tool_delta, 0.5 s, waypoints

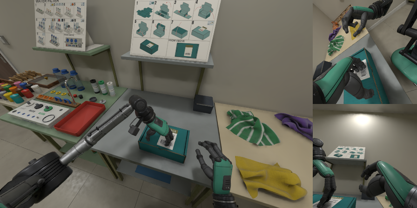R 166 402 223, -28 24 93, 36 -87 33, 20, tips 15 29 124, 24 64 125, 6 64 125, -10 40 66, -21 39 60. L 4 467 296, -13 99 3, -98 -14 16, 70, tips 15 -4 124, 21 -89 125, 4 -89 125, -12 -90 122, -28 -91 109. Base. Head 4 38. Camera 560, 0 64 77, 100 0 0

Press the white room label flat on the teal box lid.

R455537454500500500525t500488500i500512500m500512500r500500499l501500500 L485581443499500500521t500510500i500489500m500490500r500490500l500491496
